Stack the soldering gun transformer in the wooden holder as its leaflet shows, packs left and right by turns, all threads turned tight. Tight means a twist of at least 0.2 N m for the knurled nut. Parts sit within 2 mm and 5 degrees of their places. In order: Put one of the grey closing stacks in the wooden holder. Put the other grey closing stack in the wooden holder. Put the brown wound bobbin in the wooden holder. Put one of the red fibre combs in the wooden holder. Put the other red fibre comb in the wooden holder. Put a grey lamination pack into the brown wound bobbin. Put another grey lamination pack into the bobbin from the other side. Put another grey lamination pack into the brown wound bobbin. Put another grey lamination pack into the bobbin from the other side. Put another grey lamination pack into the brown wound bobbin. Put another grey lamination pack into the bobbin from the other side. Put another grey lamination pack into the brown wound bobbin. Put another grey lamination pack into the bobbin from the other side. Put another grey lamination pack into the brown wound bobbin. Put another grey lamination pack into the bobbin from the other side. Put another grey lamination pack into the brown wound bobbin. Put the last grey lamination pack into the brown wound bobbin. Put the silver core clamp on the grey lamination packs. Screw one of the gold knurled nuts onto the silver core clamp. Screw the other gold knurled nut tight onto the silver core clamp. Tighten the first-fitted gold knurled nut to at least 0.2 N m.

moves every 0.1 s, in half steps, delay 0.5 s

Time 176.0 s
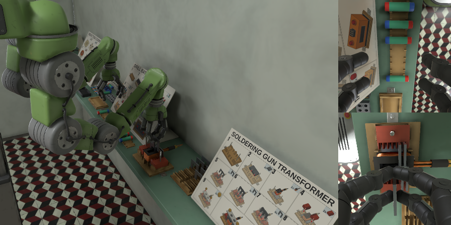C528 R493663506500600500585500553000t518495642i518504642m482507645r482493645e451627446 L435658587500600500414500448066t518541646i518459646m482459646r482541647e395623526

R503514500504500495500t500495502i500506503m500497499r500503499e495506493
R501514498504500495500t500496501i500504502
R501514498t500507497i500490495m500485493r500515492
R500512500t500521489i500472482m500469480r500532480
R500512497501500498500t500529481i500462469m500458466r500543466
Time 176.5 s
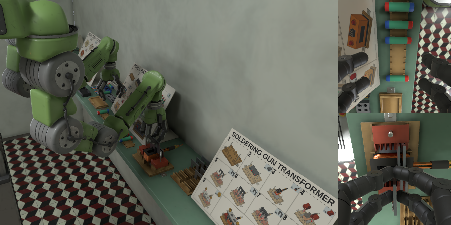C528 R494667506504600500585496553000t518492643i518506643m482508646r482492646e450630446 L435658587500600500414500448066t518541646i518459646m482459646r482541647e395623526

R500510497500500500500t500522485i500469477m500462472r500538472
R500510497496500505500t500515491i500477486m500470481r500530481
R500508497496500507500t500508495i500486493m500478488r500522488
Rt500502499i500495498m500487494r500513494
Rt500495502i500505503m500496499r500503499
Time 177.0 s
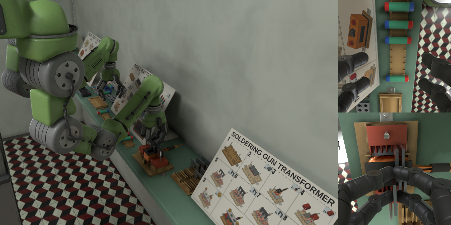C528 R494671507507600502585493553000t518494643i518504642m482507645r482494645e449633444 L435658587500600500414500448066t518541646i518459646m482459646r482541647e395623526

Rt500495502i500506503m500497499
hold
R500498497t500508496i500489494m500483491r500517491
Rt500522488i500470481m500467479r500533479
Rt500529481i500462469m500458466r500542466
